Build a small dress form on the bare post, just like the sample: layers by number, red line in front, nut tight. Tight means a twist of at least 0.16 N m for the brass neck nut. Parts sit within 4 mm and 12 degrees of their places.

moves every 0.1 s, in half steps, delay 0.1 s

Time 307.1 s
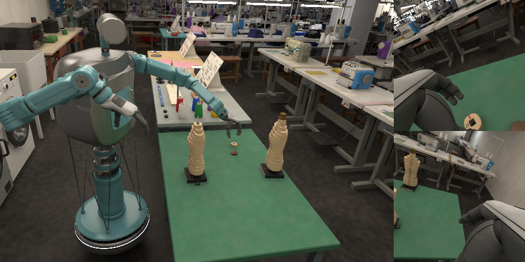C528 R448614467509595529596500471096t515489623i521603625m504604625e356602458 L565702623515596476417499444056t516489624i522417625m504417625e481628657

L504534502
L502516500498498498500
hold
L500500498
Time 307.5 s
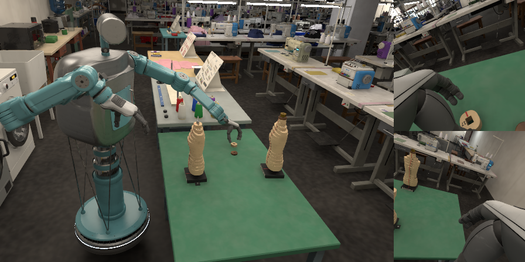C528 R448614467509595529596500471096t515489623i521603625m504604625e356602458 L566708624518595475418500442056t516489624i522417625m504417625e480631654

hold
hold
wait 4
L500506500500504500500
L500516502500506500500
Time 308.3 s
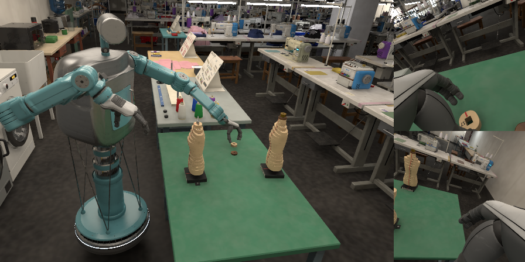C528 R448614467509595529596500471096t515489623i521603625m504604625e356602458 L566709624518595474418500443056t516489624i522417625m504417625e480631654

L498526502
L498530500t500497500i500503500m500503500
L500526500t500495500i500505500m500505500
L500518500t500495500
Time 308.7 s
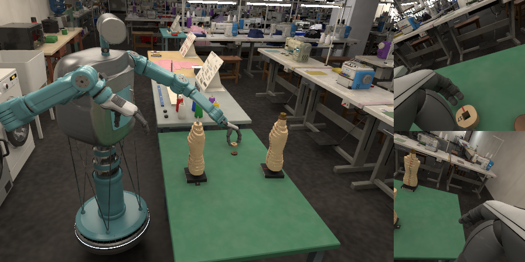C528 R448614467509595529596500471096t515489623i521603625m504604625e356602458 L566714624517595474417500444052t516487624i522420625m504420625e479634650

L500510500t499499500i500501500m500501500
Lt500493500i499504500m500502500
Lt500485498i499509499m500505499
Lt501484498i499510499
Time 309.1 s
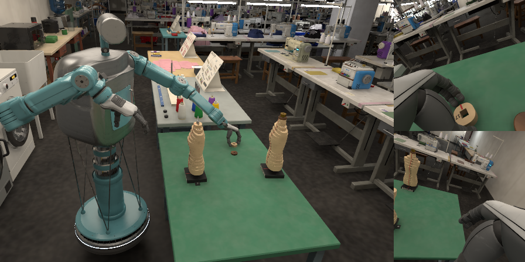C528 R448614467509595529596500471096t515489623i521603625m504604625e356602458 L566715624517595474417500444040t515480624i521425625m504423625e478635649

Lt501481496i500513498m500509499
Lt501483496i500514497m500508499
hold
Lt502481495i499516496m501508499
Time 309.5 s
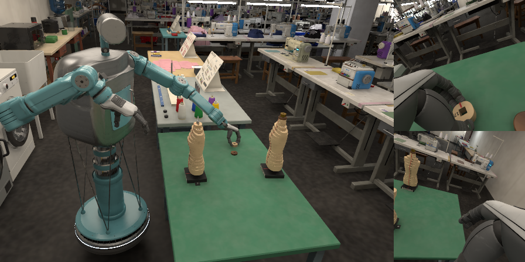C528 R448614467509595529596500471096t515489623i521603625m504604625e356602458 L566715624517595474417500444029t515474624i521429625m504429625e478635649

hold
Lt502480494i499516496
Lt502482495i500513497m500506498
Lt502486497i500511498m500504499
hold
L500490500
L500468500e512472532
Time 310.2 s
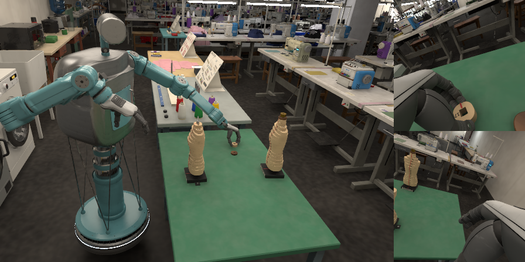C528 R448614467509595529596500471096t515489623i521603625m504604625e356602458 L566715624517595474417500444030t515475624i521430625m504429625e478635650

L502448500500508500500
L498442500500520500500
L494442499500532500500t502485496
L488444497500538500500t502484496m500505499
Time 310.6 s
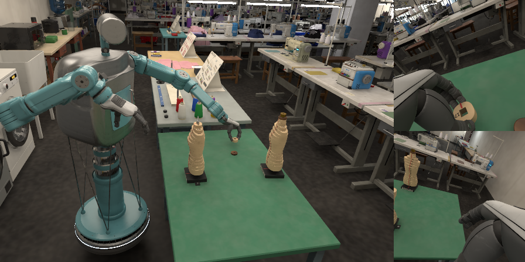C528 R448614467509595529596500471096t515489623i521603625m504604625e356602458 L566703624514595473411501455030t516475624i521430625m504429625e481627661

L485446492500540500500t502482495i499513497
L479448487498540502500t502479494i499514496m500506498
L475452487498538502500i499515496m500507498
L471456486500538502500e495462538
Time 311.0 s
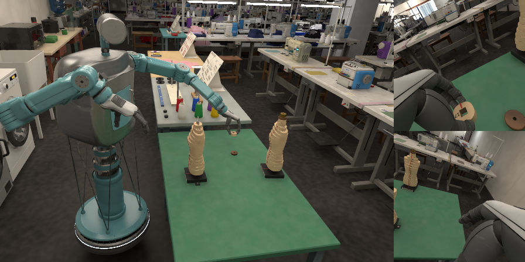C528 R448614467509595529596500471096t515489623i521603625m504604625e356602458 L561693621506595470402500482029t516474624i521430625m504430625e479620672

L470458484500540500500t502479493
L468458482500540500500
L464462481500538502500
L462464479498538502500
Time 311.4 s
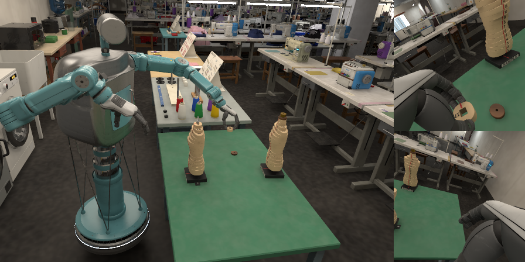C528 R448614467509595529596500471096t515489623i521603625m504604625e356602458 L554684618497595470400500510029t516474624i521430625m504430625e478613679

L461466477498540502500
L461466477500540500500
L458468479500540500500
L458470479500540500500
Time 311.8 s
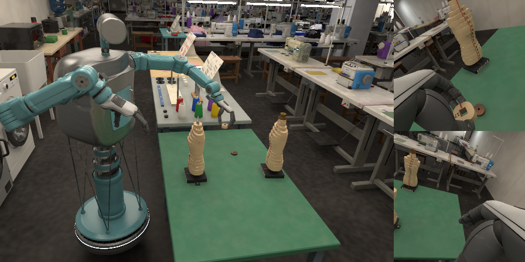C528 R448614467509595529596500471096t515489623i521603625m504604625e356602458 L545677613489595471407501537029t516474624i521430625m504430625e476611683

L459472477500540502500
L459474475500540502500
L457474474500540500500
L457474474500540500500t502482495i499513497m501506498e500494500
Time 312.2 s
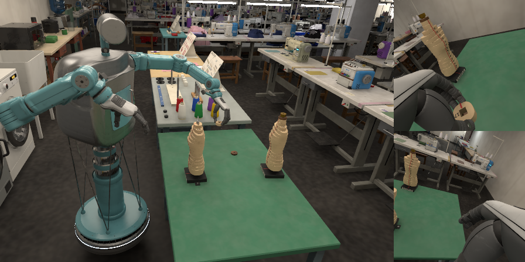C528 R448614467509595529596500471096t515489623i521603625m504604625e356602458 L536671609481595476421500562029t516474624i521430625m504430625e476610684

L457474474500538500500t502486497i500510498m500504499e502492496
L457474474500538502500t502484496i500512497m500505498e505496493
L457476474500540502500t501486496i500511497m500504498e505500491
L457476474500540500500e508502487
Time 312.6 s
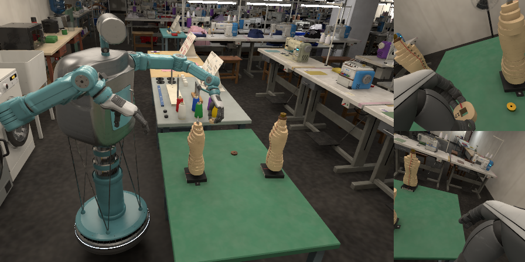C528 R448614467509595529596500471096t515489623i521603625m504604625e356602458 L527666604475595482442500581029t516475624i521430625m504430625e476609683

L457476474500538500500t501484496e508496487
L455476474500538502500t501485497
L455476474500540502500i499510498
L457474472500540500500t502484496i499511497
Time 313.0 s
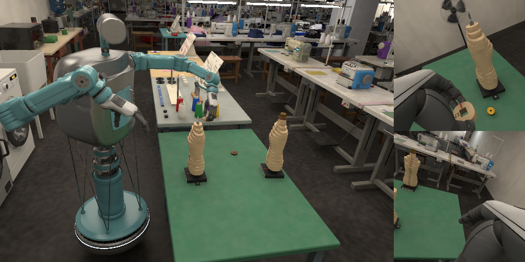C528 R448614467509595529596500471096t515489623i521603625m504604625e356602458 L517661599471595490467500594030t516475624i521430625m504430624e478609680

L457474472500538500500t502485496i499510498
L457474474500538502500
L457474474500538502500t501485496
L457474474500538500500
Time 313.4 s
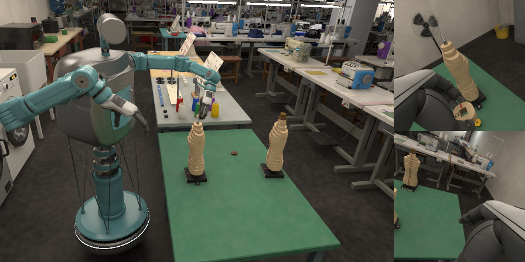C528 R448614467509595529596500471096t515489623i521603625m504604625e356602458 L508656594469595498494500600030t516474624i521429625m504430624e481608675

L457472472500540500500
L457470472500540500500e515484462
L459470475500538502500
L459468475500538502500
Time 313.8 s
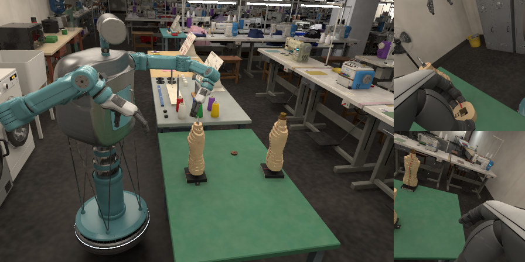C528 R448614467509595529596500471096t515489623i521603625m504604625e356602458 L499650588470595507523500597030t516474624i521429625m504430624e483606667

L459468475500538500500
L459466475500540500500
L461466477500540500500
L463464477500538500500
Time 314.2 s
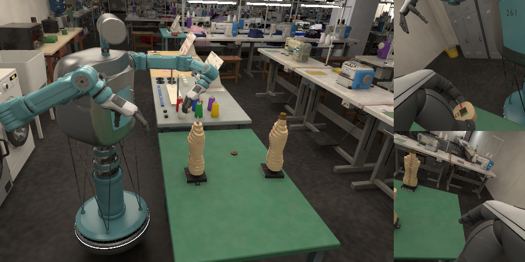C528 R448614467509595529596500471096t515489623i521603625m504604625e356602458 L491643584473595515549500587030t516474624i521429625m504430624e486603658

L463462477500538500500
L463460477502538500500e505474448
L465458477502538502500e503472444
L466458480500538502500e501476446
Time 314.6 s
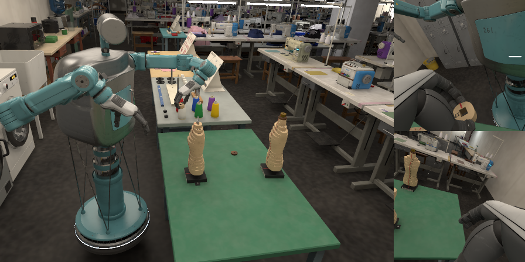C528 R448614467509595529596500471096t515489623i521603625m504604625e356602458 L483634579478595522571500570030t516474624i521429625m504430624e487599648

L468460482500536500500e498480449
L474464485500532500500e496480455
L481474490500522500500
L491490495500510500500
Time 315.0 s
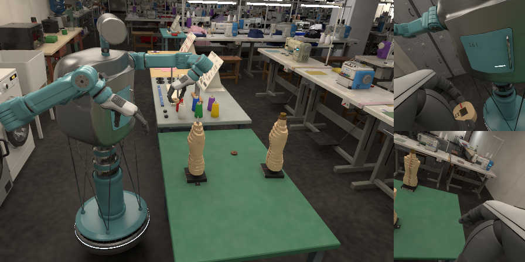C528 R448614467509595529596500471096t515489623i521603625m504604625e356602458 L478627576484595526585500553030t516474624i521429625m504430624e486595639

hold
L502500500
hold
B501500499
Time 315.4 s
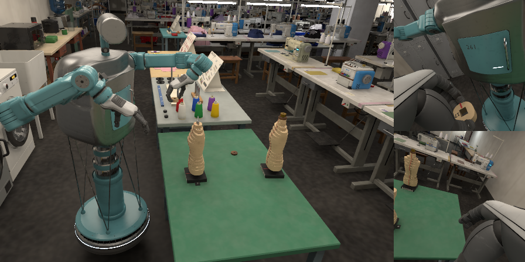C528 R448614467509595529596500471096t515489623i521603625m504604625e356602458 L478627576484595526586500552030t516474624i521429625m504430624e486595638

B508501492
B522502479
B537503465
L506504497 B548503454
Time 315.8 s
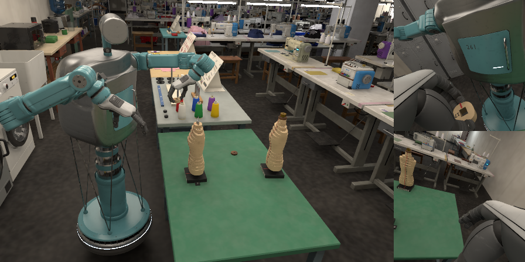C528 R448614462511595529594500465096t515489623i521603625m504604625e356602458 L485627569486595527588500547030t516474624i521429625m504430624e497595630

B555504446
B558504443
B556504445
B549503452
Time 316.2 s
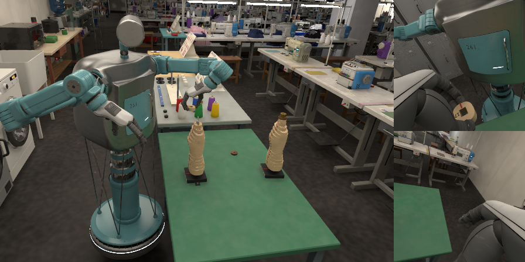C528 R450614445515595527587500450096t515489623i521603625m504604625e358602457 L503627545490595529595500531030t516474624i521429625m504430624e525595603

B538502463
B525502476
B510501490
hold
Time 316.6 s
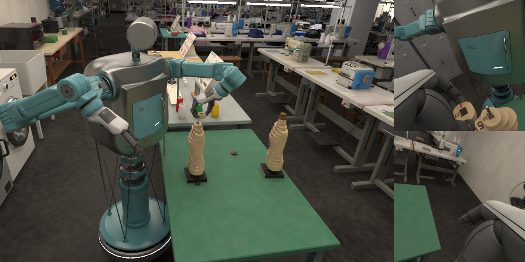C528 R450614436517595526583500443096t515489623i521603625m504604625e358602456 L511627531493595530597500524030t516474624i521429625m504430624e537595589

hold
hold
Lt500486496m501504499
hold
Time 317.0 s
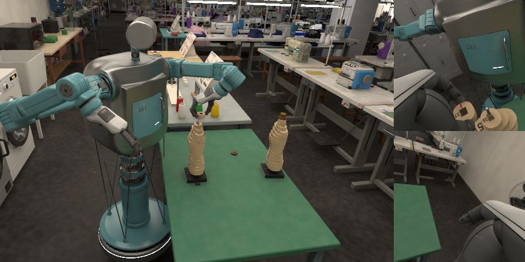C528 R449614437517595525583500444096t515489623i521603625m504604625e358602456 L510627532493595530597500524030t516474624i521429625m504430625e536595589

hold
hold
hold
L493502521
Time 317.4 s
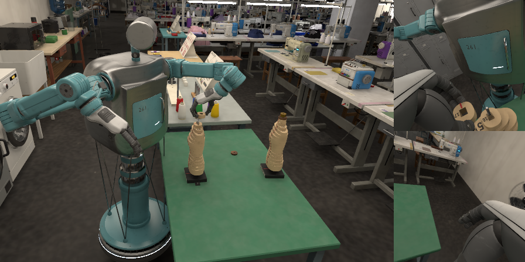C528 R449614437517595525583500444096t515489623i521603625m504604625e358602456 L510627532493595530597500524030t515475624i521430625m505429625e536595589

L487502541
L486504547
L489506539500502500500
L493512523
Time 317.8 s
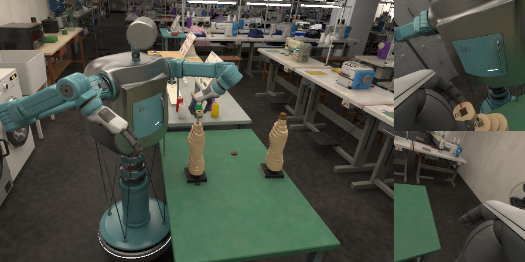C528 R449614437517595525583500444096t515489623i521603625m504604625e358602456 L508628541493595530597500523030t515475624i521430625m505429625e540596597

L497516512
L498526504
L500534502
L500538500
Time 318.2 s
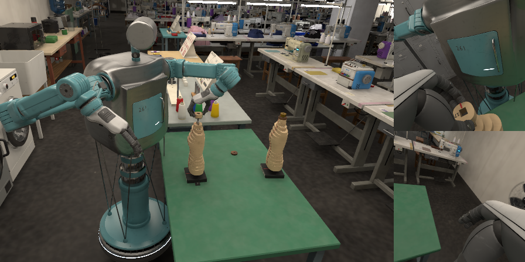C528 R449614437517595525583500444096t515489623i521603625m504604625e358602456 L507633542493595530597500523030t515475624i521430625m505429625e540599599

L500536500e501512504
L500530500
L500518500
L500512500
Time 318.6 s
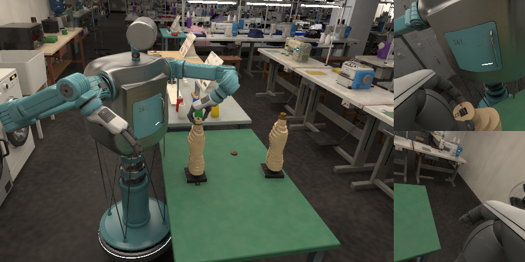C528 R449614437517595525583500444096t515489623i521603625m504604625e358602456 L507639542493595530597500523030t515475624i521430625m505429625e540602600

L500510500t502486496
hold
hold
hold
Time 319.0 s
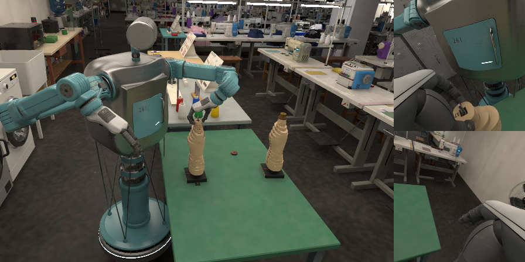C528 R449614437517595525583500444096t515489623i521603625m504604625e358602456 L507640542493595530597500523030t516475624i521430625m505429625e540602600

hold
hold
L500500502
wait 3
Lt502487497i500508498m500504499
Lt501497501i500499501m500498501
Lt501511503i501483502m500486502
Lt500527502i502469500m501479502
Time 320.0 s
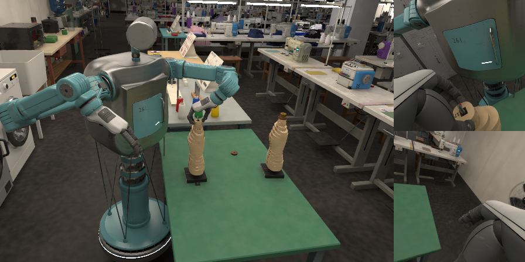C528 R449614437517595525583500444096t515489623i521603625m504604625e358602456 L507640542493595530597500523032t516475624i521428626m504428625e540602600

Lt499535498i502472498m502472500
L500502500t499528496
Li501492497m501485498
Li501496500
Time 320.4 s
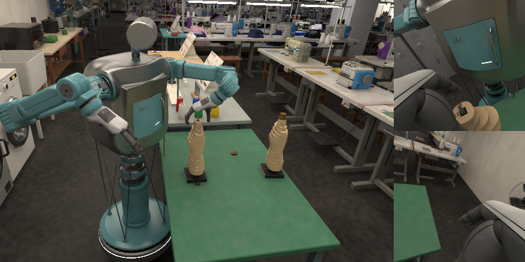C528 R449614437517595525583500444096t515489623i521603625m504604625e358602456 L507640542493595530597500523094t515509624i523398625m506400626e540603600

Li500499500
Li500501501m500498500
Li500500501
Li500498499
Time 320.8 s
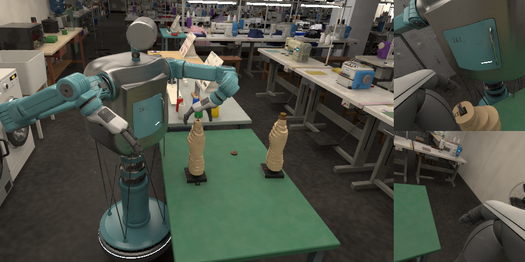C528 R449614437517595525583500444096t515489623i521603625m504604625e358602456 L507640542493595530597500523096t515512623i524396625m506394625e540603600

L500496498
L501478492i500498499
L504460482500498500500
L514450466498492500500
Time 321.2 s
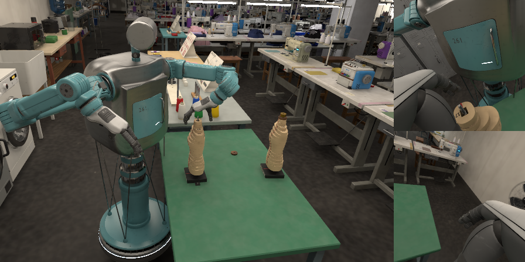C528 R449614437517595525583500444096t515489623i521603625m504604625e358602456 L507638541493595530597500523096t515512623i523398626m506393625e540601598

L530452455496486499500
L555478477494480499500e500482502
L575508510494476497500t500491502i501500500m500503500
L581534543492472497500t500486502i501506500m500509500
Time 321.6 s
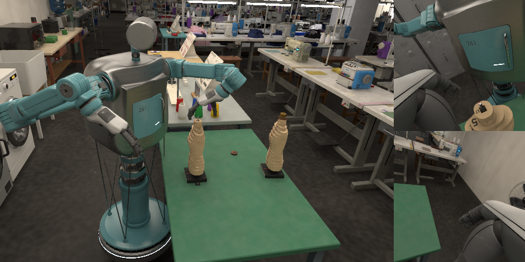C528 R449614437517595525583500444096t515489623i521603625m504604625e358602456 L515631535490596526594500534096t515512623i523399626m506393625e540597598

L573548560492472497500t500483502i500509500m500512500
L564554569493472495500t500487500m500512500
L557556572495472495500t500490500i500508499m500512500e505524603
L553558573495472495500t500496499i500509499m500512500e500518599
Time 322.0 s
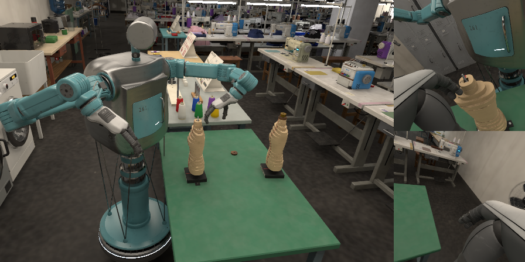C528 R449614437517595525583500444096t515489623i521603625m504604625e358602456 L530641547488597519585500552072t515494625i523408626m506407625e543604619

L551560573495472495500t500496500i500499500m500501500
L549562573495474495500t500488499i500502500m500503499
L548562571495474495500t500499500m500501500
L546566570495472493500t500493500i500507500m500506500
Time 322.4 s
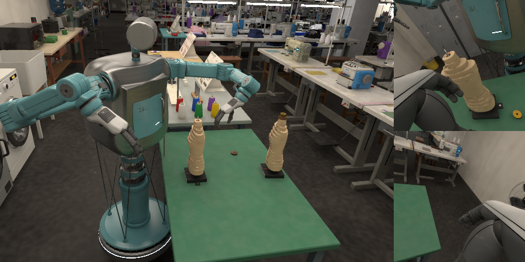C528 R449614437517595525583500444096t515489623i521603625m504604625e358602456 L541653562488598513573500568058t515486624i524412626m506413625e540608638

L544568570495472493500t500505501i500503500m500503501
L542570570495472493500t500504500m500501500
L540570570495472493500e472506561
L540572568497472494500
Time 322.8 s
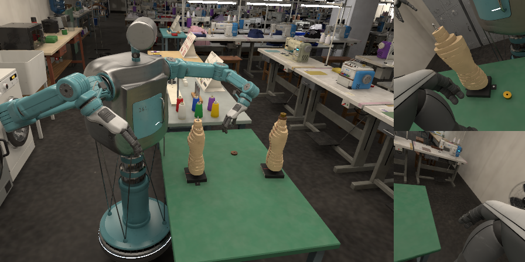C528 R449614437517595525583500444096t515489623i521603625m504604625e358602456 L550668576490599506558500582057t515489625i524416626m506417625e534611652

L538576565497472494500
L534580563497474492500
L531582560497474492500
L529582556497472492500
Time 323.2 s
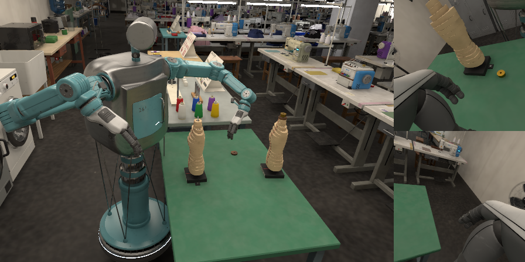C528 R449614437517595525583500444096t515489623i521603625m504604625e358602456 L558684590494600502541500591058t515490624i524416626m506416625e529614660

L526584550499474494500
L520578537499476494500
L513570526499480494500
L506558515499488494500
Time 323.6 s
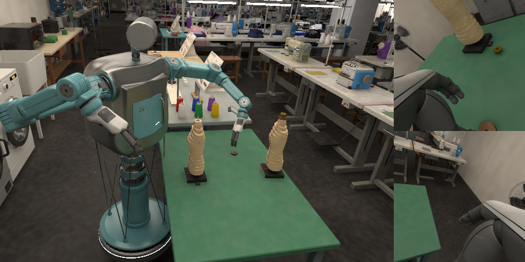C528 R449614437517595525583500444096t515489623i521603625m504604625e358602456 L563701599498600500523500597058t515490624i524416626m506416625e527618663

L503546506
L502526502500498500500
hold
hold
